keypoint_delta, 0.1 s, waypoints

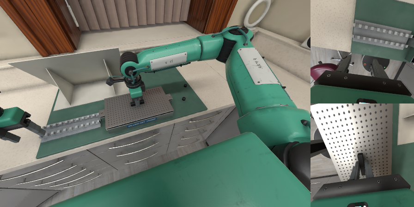R -90 431 360, 0 100 0, -31 0 95, 16. L -447 376 160, 0 100 0, 95 0 31, 68. Base. Camera 509, 0 77 63, 100 0 0

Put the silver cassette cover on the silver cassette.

R500507499495500518505499488 L501500499500499501500499501 B500500500
